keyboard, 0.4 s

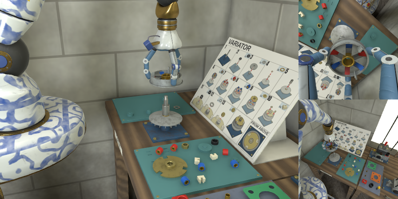R 55 285 853, 1 100 0, -34 0 94, 94, tips 0 -56 147, 48 28 147, -47 27 147. Base. Camera 1265, 0 40 92, 100 0 0

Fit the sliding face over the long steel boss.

> a2 f7 s37 x15
